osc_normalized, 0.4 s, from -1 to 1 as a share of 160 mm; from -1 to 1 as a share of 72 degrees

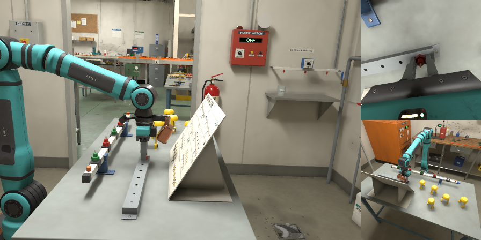R 562 30 39, 0 0 -100, -18 98 0, 25. Camera 865 -1007 446, -16 96 -24, 98 17 4

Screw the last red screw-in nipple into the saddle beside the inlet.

[0.001, 0.004, 0.086, 0.000, 0.002, 0.007, 1.00]
